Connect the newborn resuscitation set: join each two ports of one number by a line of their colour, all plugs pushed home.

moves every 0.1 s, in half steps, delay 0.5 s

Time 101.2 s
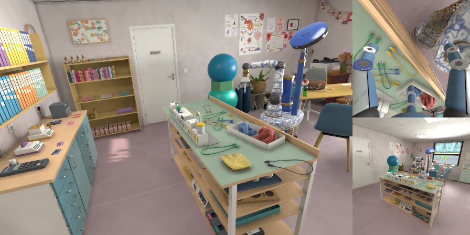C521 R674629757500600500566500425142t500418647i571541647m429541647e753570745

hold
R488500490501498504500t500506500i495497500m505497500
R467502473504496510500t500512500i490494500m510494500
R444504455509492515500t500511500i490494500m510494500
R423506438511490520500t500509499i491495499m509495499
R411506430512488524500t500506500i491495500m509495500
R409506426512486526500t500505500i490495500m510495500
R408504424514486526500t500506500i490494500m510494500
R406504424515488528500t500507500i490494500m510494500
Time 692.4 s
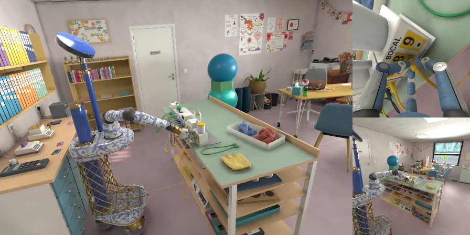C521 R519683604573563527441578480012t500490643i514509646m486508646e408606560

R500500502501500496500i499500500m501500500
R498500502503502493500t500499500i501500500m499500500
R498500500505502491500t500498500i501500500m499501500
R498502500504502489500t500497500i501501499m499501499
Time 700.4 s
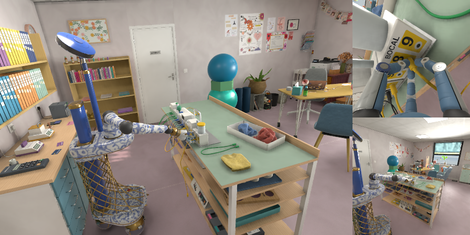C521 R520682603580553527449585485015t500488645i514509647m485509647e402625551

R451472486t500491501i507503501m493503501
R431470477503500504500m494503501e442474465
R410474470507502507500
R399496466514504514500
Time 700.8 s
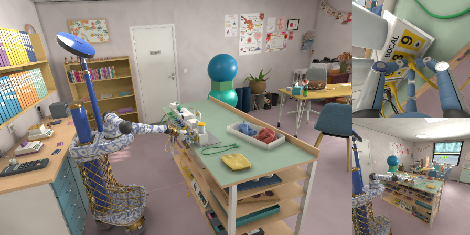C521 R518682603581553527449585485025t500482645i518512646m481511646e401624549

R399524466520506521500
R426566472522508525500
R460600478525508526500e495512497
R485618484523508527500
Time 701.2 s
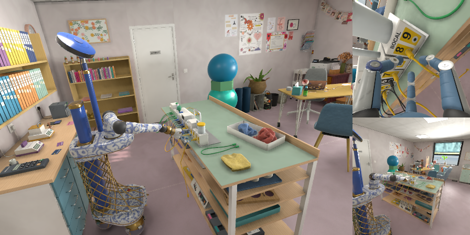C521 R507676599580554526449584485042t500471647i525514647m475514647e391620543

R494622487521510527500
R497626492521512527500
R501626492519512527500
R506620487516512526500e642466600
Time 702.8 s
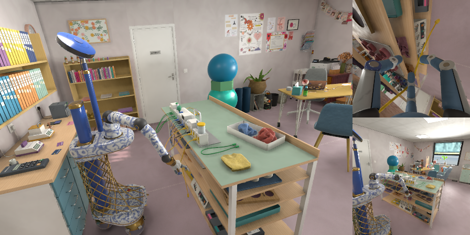C521 R491748589546577544413530539044t500470647i526515647m474515647e421630574

R498524500e500524498
R500532500e497532496
R502538500e500538498
R500548500e500548500
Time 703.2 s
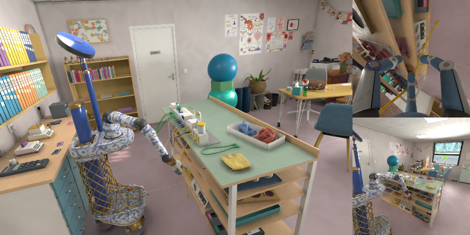C521 R491748589546577543413530539044t500470647i526515647m474515647e421631574

R500556500e500554502
R500556500e500554502
R498548500e500546500
R500544500e500544500
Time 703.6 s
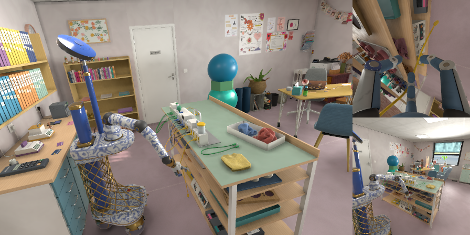C521 R491752589546577543413530539044t500470647i526515647m474515647e421636573

R500544500e500544500
R500544500e500544500
R500542500e500542498
R500542500e500542498
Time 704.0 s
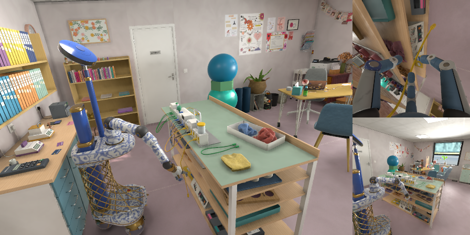C521 R491764589546578543413530539044t500470647i526515647m474515647e421647574

R500542500e500542500
R500546500e500546500
R500546500e500544500
R500544500e500544500
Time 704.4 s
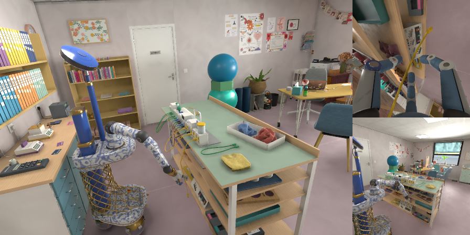C521 R491775589546577543413530539044t500470647i526515647m474515647e421657574

R500544500e500544500
R500546500e500546500
R500544500e500544500
R500542500e500542500
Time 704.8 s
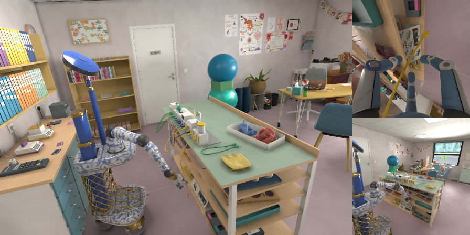C521 R491783589546577543413530539044t500470647i526515647m474515647e421667573

R500540500e500540498
R500534500e500534498
R500526500e498524498
R500516500e500516500
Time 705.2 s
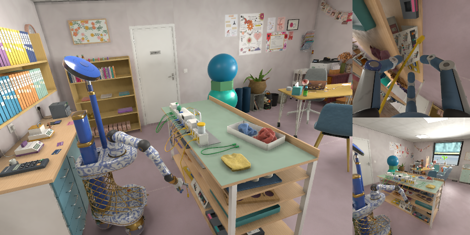C521 R491794589546577543413530539044t500470647i526515647m474515647e421677574

R500508498e500510498
hold
R500500500
hold
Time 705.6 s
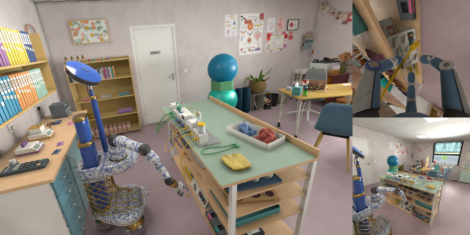C521 R491804589546577543413530539044t500470647i526515647m474515647e421686573

hold
R508514485499500504500
R516526473499502506500
R520534489499500504500
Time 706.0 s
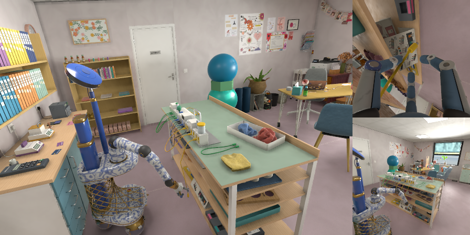C521 R491806589546577543413530539044t500470647i526515647m474515647e421688573

R519534505
R511522508
hold
hold
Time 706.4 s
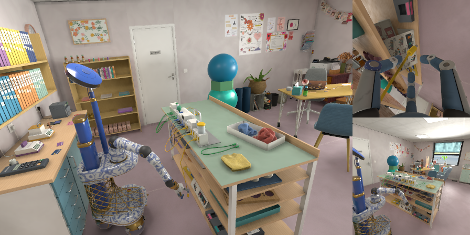C521 R492808587545579543412529539044t500470647i526515647m474515647e422690574

R505508505t500503500i497498500m503498500
R510518509498502500500t500508500i493496500m508496500
R512520510t500512500i489494500m511493500
R510518511498500500500t500512500i489494500m512493500
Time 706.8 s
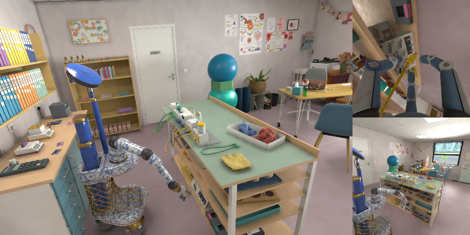C521 R495814587543579543412527539044t500470647i526515647m474515647e423699579

Rt500512500i489494500m511494500
Rt500507497i491495495m510495495
R500500500t500515491i480488486m521488485
Rt500523485i472483477m530482475
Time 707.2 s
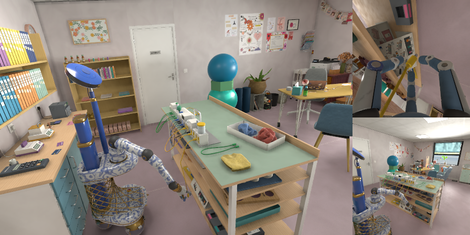C521 R497816588544580542412527539034t500475647i522513647m478513647e423701580

Rt500523485i472484478m529482476
Rt500517490i478489485m522485484
Rt500516491i479490486m520485485
hold
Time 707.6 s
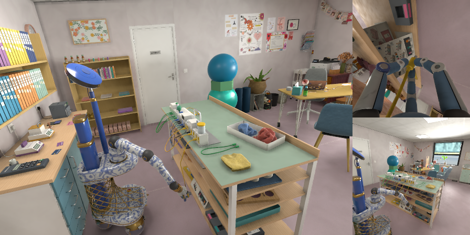C521 R497818589543580541412528539014t500485647i513507647m487508647e424704582

hold
hold
hold
R500496500
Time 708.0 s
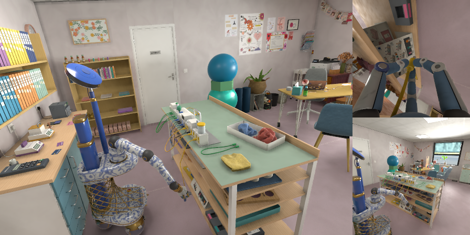C521 R498818589544580541412528539012t500486645i512506645m488508646e424704582

R500472498m521484484
R499444496502504502500
R496416488511516506500t500518490i478489485m522483483
R493400481522530513500t500520488i475487482m525481480
R491392471531544517500t500523486i472486478m527480476e487404472
R488394465536552520500t500524485i471485477m529479475
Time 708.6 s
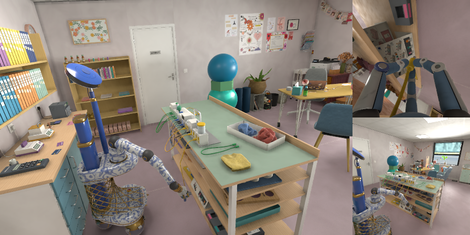C521 R498818589544580541412528539012t500486645i512506645m488508646e424704582

R488394463540556522500
R488396465540556524500i471483476m531482475
R487394470540554524500
R486392478542554523500
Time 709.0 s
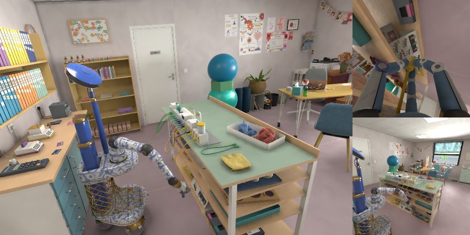C521 R497801587545579542417520551012t500486645i511506645m488508646e424686579

R484392486544552523500e468420501
R484394499544550523500e464420506
R484394513544550523500
R482396527547548525500
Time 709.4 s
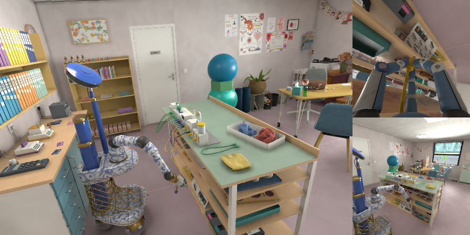C521 R494778579551574544444490582011t500486645i511506645m488508646e420666574

R482400537547548525500
R481402546547546525500
R481406556549546524500
R481410560551544526500
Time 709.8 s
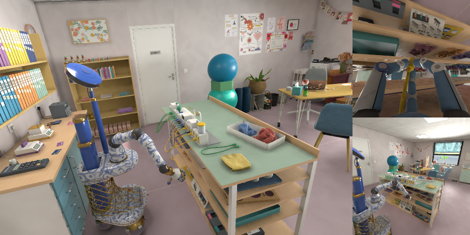C521 R491754576556569546483455588011t500486645i512506645m489509646e413648575

R482412564551542526500
R481414568551542526500
R481414570551542526500
R481416570553540526500
